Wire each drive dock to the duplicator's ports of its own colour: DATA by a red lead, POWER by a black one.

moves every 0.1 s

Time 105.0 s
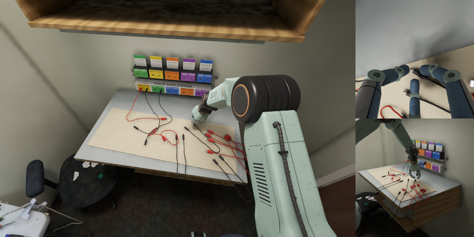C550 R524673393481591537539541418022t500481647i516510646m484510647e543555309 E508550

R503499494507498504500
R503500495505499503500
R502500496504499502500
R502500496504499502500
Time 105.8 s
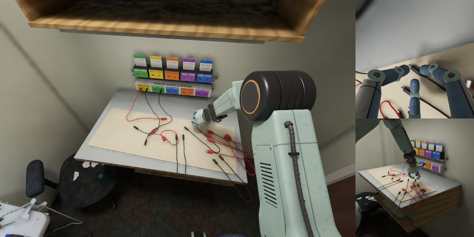C550 R525672390475584548538554425022t500481647i516510646m484510647e546551307 E508550

R501500496504498503500
R501500496505498503500
R502500495506498503500
R502499494507498504500
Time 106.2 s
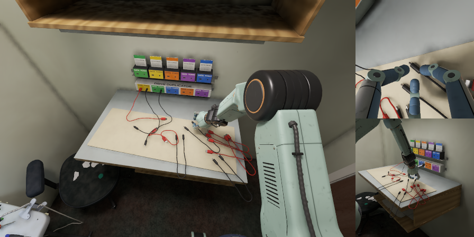C550 R526672388470579553537561431022t500481647i516510646m484510647e548550307 E508550

R503499491510497506500
R505500489513497507500
R508499485512498506500
R508498483508498504500
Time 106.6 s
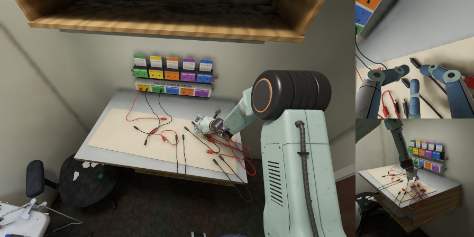C550 R528671384462567563534574442022t500481647i516510646m484509647e552551307 E508550

R505498488504498502500
hold
hold
R500501500500500500500
hold
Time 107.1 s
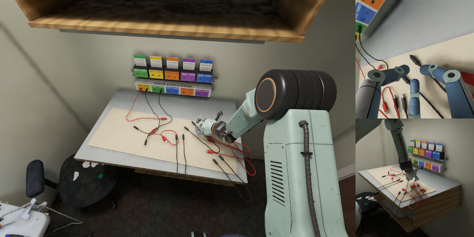C550 R529671381460564565534577445022t500481647i516510646m484509647e554550307 E508550

hold
R495502509500499500500
R490504518500498500500
R488507520500497500500
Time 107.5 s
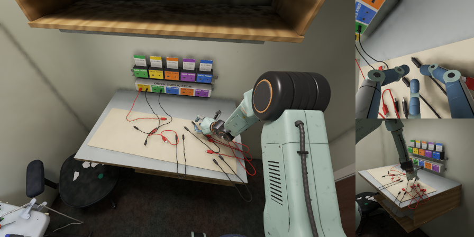C550 R527672385459564565535577446022t500481647i516510646m484509647e553553308 E508550

R489508518500497500500
R493508513
R496509508
R498509504
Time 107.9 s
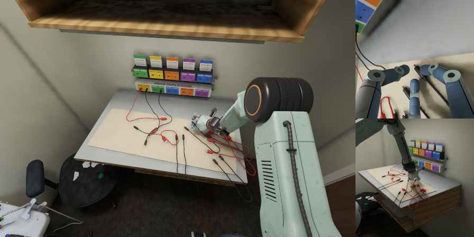C550 R523675391457564563536576447022t500481647i516510646m484509647e551558311 E508550

R499508501
R500507500
R500506500
hold
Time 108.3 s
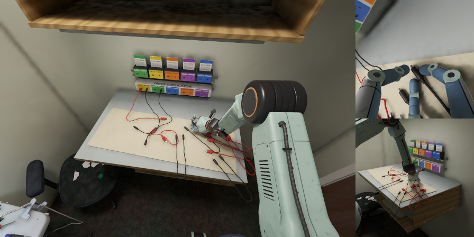C550 R523678391457564564536577447021t500481647i516508646m484508646e551560313 E508550

R500503500
Ri500502501m500503501
Ri500503502m500504501
hold
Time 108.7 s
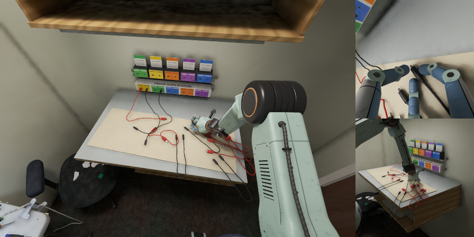C550 R523678391457564564536577447021t500481647i516507646m484507646e551561313 E508550

Ri487495498m513495498
Ri478490487m520491490
Ri481491488m517492491
Ri485497490m514497492
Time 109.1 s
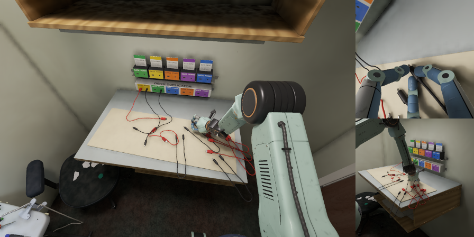C550 R523679391457564564536576447011t500481647i510501643m488501645e551561313 E508550

Ri487501494m513500494
Ri488502494
Ri489502495m514499493
hold
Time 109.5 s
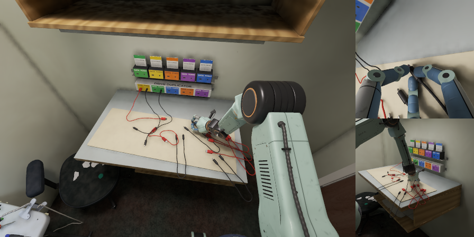C550 R523679391457564564536577447011t500481647i510501643m488503645e551561313 E508550

hold
hold
R500498500
R500496500
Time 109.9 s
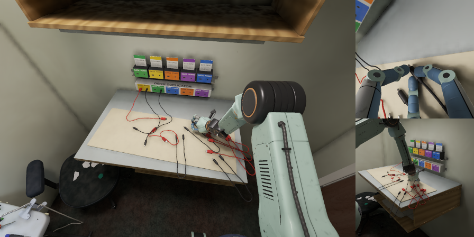C550 R523679391457564564536577447012t500481647i510502643m489503645e551561313 E508550

R500492500
R500489500
R500486500
R500483500
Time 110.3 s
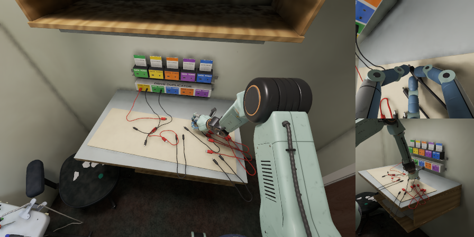C550 R523674391457564564536577447012t500481647i510502643m489503645e551557311 E508550

R500482500
R500483500
R500491500
hold
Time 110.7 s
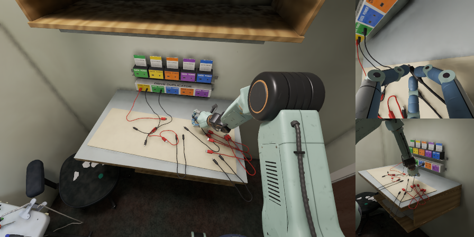C550 R523668391457564564536577447012t500481647i510502643m489503645e551552308 E508550

hold
R500500500
hold
Ri480494488m520492487
Ri479494487m521492486
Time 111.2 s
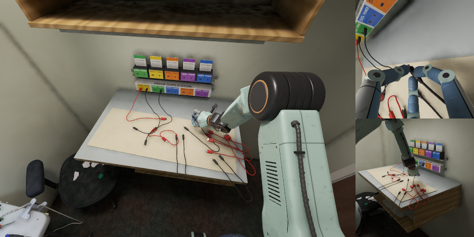C550 R523668391457564564536577447011t500481647i510501643m489503645e551552308 E508550

Ri480495488
Ri481498489m521496488
hold
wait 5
R497489510496505499500
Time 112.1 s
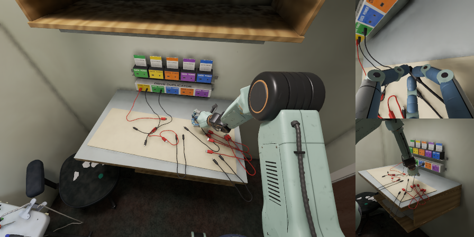C550 R523668391457564564536577447011t500481647i509498642m488500644e551552308 E508550

R493480520492511498500
R490479526491515497500
R490485528493516497500
R489489530495518497500
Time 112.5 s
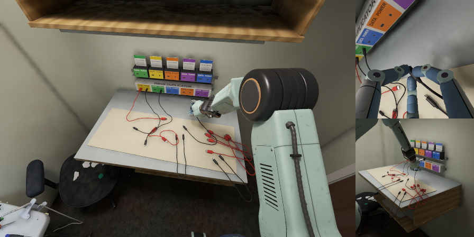C550 R520660403474573563524568431011t500481647i509498642m488500644e544549306 E508550

R490494530497518497500
R490498530498519497500
R491500530500519498500
R494501527501518499500
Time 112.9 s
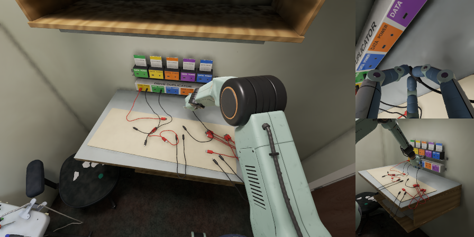C550 R516660415494576565507565425011t500481647i509498642m488500644e536555309 E508550

R497501524503516499500
R497501522504515499500
R498502521504514499500
R499503521504511499500
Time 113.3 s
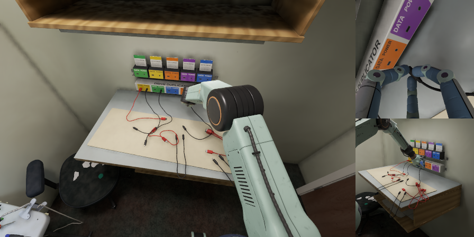C550 R516660424509573568491569428011t500481647i509498642m489501644e530564312 E508550

R501504522503508500500
R503504521
R503504518
R502502511
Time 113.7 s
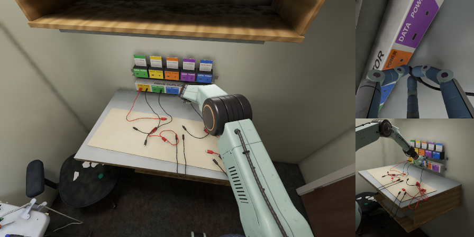C550 R517662432513572569488570430011t500481647i509498642m489501644e529574316 E508550

hold
hold
hold
R501499505496501500500
